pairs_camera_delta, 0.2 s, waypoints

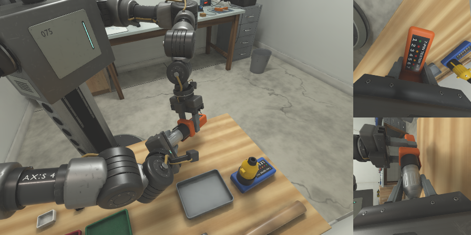R -19 75 555, 17 -26 95, 46 87 16, 44. L 52 35 629, 20 88 43, 75 14 -65, 46. Camera 554, -7 -71 -70

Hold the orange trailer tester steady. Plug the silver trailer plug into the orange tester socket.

R: position x=+7 y=-5 z=+6 rotation rx=+0.1 ry=-0.2 rz=-0.3 grip=-10 | L: position x=-1 y=-1 z=+0 rotation rx=+0.0 ry=+0.1 rz=+0.0 grip=-10
